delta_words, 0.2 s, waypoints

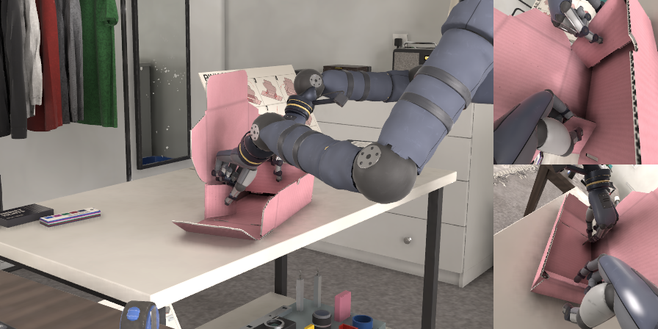R 92 354 1589, -1 100 1, -63 1 -78, 22, tips 15 24 124, 15 78 125, 7 43 69, -10 40 63, -21 39 57. L -38 374 1432, -39 91 11, 19 20 -96, 0, tips 15 -44 121, 16 -55 124, 6 -46 62, -10 -43 56, -22 -42 51. Base. Camera 413, 0 21 98, 100 0 0

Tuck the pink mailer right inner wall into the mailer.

R left 7 down 6 away 1 tipnear 1 ccw 9 tipright 1 close 6t500503500i501494500m500500502r500501500l500500499 L left 1 down 22 near 3 tipnear 1 tipright 1t504475487i506529484m500501501r500500500l500500500 B500500500
